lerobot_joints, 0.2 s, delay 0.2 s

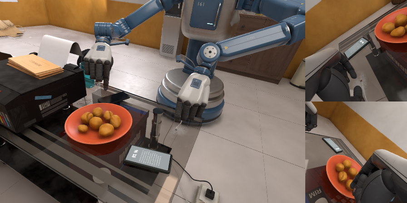R joints 43 39 -41 86 57 -47 -4, 891 -234 111, 23 14 -96, 82 50 27, 0, tips 29 63 114, 25 68 177, 9 62 106, -14 57 94, -31 55 85. L joints 83 33 -107 90 45 -54 83, 844 120 53, 0 -6 -100, -100 -6 0, 12, tips 24 -43 154, 25 -91 157, 9 -62 105, -14 -57 94, -30 -55 85. Torso joints 22. Camera 1419 233 474, -78 -33 -53, -44 89 9
{"right_j1.pos": 43.1, "right_j2.pos": 39.0, "right_j3.pos": -41.2, "right_j4.pos": 86.4, "right_j5.pos": 56.8, "right_j6.pos": -46.9, "right_j7.pos": -3.7, "right_grip.pos": 0, "right_thumb_x.pos": 29.5, "right_thumb_y.pos": 62.5, "right_thumb_z.pos": 113.9, "right_index_x.pos": 24.8, "right_index_y.pos": 67.6, "right_index_z.pos": 176.8, "right_middle_x.pos": 8.9, "right_middle_y.pos": 62.2, "right_middle_z.pos": 105.8, "right_ring_x.pos": -14.4, "right_ring_y.pos": 57.3, "right_ring_z.pos": 94.2, "right_little_x.pos": -31.4, "right_little_y.pos": 55.4, "right_little_z.pos": 84.6, "left_j1.pos": 82.9, "left_j2.pos": 32.5, "left_j3.pos": -107.2, "left_j4.pos": 89.7, "left_j5.pos": 44.6, "left_j6.pos": -54.2, "left_j7.pos": 83.2, "left_grip.pos": 9, "left_thumb_x.pos": 24.5, "left_thumb_y.pos": -42.8, "left_thumb_z.pos": 154.3, "left_index_x.pos": 25.0, "left_index_y.pos": -90.8, "left_index_z.pos": 157.1, "left_middle_x.pos": 8.8, "left_middle_y.pos": -61.8, "left_middle_z.pos": 105.4, "left_ring_x.pos": -14.1, "left_ring_y.pos": -56.8, "left_ring_z.pos": 93.9, "left_little_x.pos": -30.1, "left_little_y.pos": -55.4, "left_little_z.pos": 84.9, "t1.pos": 22.1}

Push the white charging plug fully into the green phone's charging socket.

{"right_j1.pos": 43.1, "right_j2.pos": 38.9, "right_j3.pos": -41.2, "right_j4.pos": 86.3, "right_j5.pos": 56.9, "right_j6.pos": -46.8, "right_j7.pos": -3.9, "right_grip.pos": 0, "right_thumb_x.pos": 29.2, "right_thumb_y.pos": 62.7, "right_thumb_z.pos": 113.8, "right_index_x.pos": 24.4, "right_index_y.pos": 67.5, "right_index_z.pos": 176.5, "right_middle_x.pos": 8.9, "right_middle_y.pos": 62.3, "right_middle_z.pos": 105.5, "right_ring_x.pos": -14.3, "right_ring_y.pos": 57.3, "right_ring_z.pos": 94.1, "right_little_x.pos": -31.3, "right_little_y.pos": 55.5, "right_little_z.pos": 84.5, "left_j1.pos": 79.4, "left_j2.pos": 20.2, "left_j3.pos": -100.9, "left_j4.pos": 78.0, "left_j5.pos": 51.1, "left_j6.pos": -88.6, "left_j7.pos": 120.0, "left_grip.pos": 9, "left_thumb_x.pos": 24.6, "left_thumb_y.pos": -42.8, "left_thumb_z.pos": 154.2, "left_index_x.pos": 25.1, "left_index_y.pos": -89.8, "left_index_z.pos": 156.7, "left_middle_x.pos": 8.7, "left_middle_y.pos": -62.0, "left_middle_z.pos": 105.2, "left_ring_x.pos": -14.1, "left_ring_y.pos": -56.7, "left_ring_z.pos": 93.9, "left_little_x.pos": -29.7, "left_little_y.pos": -55.5, "left_little_z.pos": 85.0, "t1.pos": 22.6}
